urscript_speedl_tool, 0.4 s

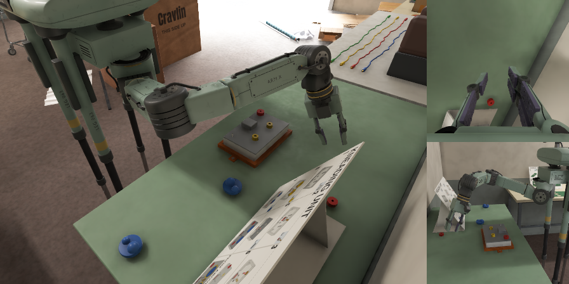R 328 510 589, 41 90 -13, 86 -43 -26, 41. Base. Camera 622, -2 66 75, 100 3 0

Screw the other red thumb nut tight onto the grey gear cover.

speedl(in_tool([-0.001, -0.001, 0.001, 0.00, 0.00, 0.00]), a=5)
rq_move(168)
set_base([0.021, -0.006, -0.003])
